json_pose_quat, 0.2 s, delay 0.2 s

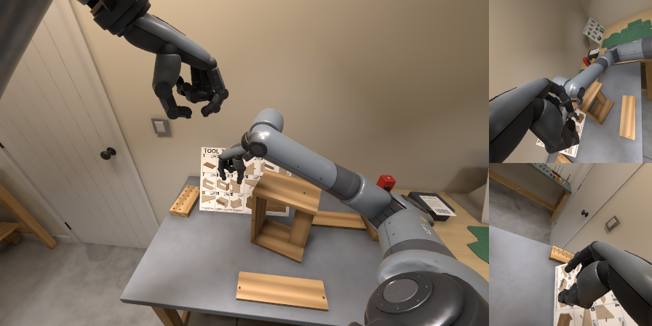R 565 -237 310, 0 0 -100, 86 50 0, 22, tips 17 21 125, 26 75 127, 6 45 88, -13 40 67. L 424 -115 582, 0 0 -100, -17 98 0, 5, tips 17 -32 107, 25 -61 109, 6 -44 74, -13 -40 66. Base. Head -29 34. Camera 128 -43 688, 73 -40 -56, -48 -88 0
{"right": {"position": [0.565, -0.237, 0.310], "rotation": [0.001, 0.498, 0.867, 0.000], "gripper": 0.022, "thumb": [0.017, 0.021, 0.125], "index": [0.026, 0.075, 0.127], "middle": [0.006, 0.045, 0.088], "ring": [-0.013, 0.040, 0.067]}, "left": {"position": [0.424, -0.115, 0.582], "rotation": [0.001, 0.088, -0.996, 0.000], "gripper": 0.005, "thumb": [0.017, -0.032, 0.107], "index": [0.025, -0.061, 0.109], "middle": [0.006, -0.044, 0.074], "ring": [-0.013, -0.040, 0.066]}, "base": [0.000, 0.000, 0.000], "head": [-0.501, 0.592]}

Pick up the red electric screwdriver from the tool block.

{"right": {"gripper": 0.096, "thumb": [0.017, -0.013, 0.122], "index": [0.029, 0.106, 0.123], "middle": [0.006, 0.105, 0.125]}, "left": {"thumb": [0.017, -0.031, 0.107], "index": [0.026, -0.061, 0.109], "middle": [0.006, -0.044, 0.075]}}
